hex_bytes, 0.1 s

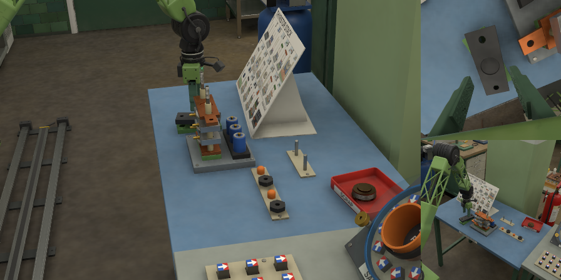R -78 714 1598, 0 100 0, -11 0 -99, 60. Base. Camera 793, -2 46 89, 100 5 0

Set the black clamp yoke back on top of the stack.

7F97F78668167EE7E86C7800800800
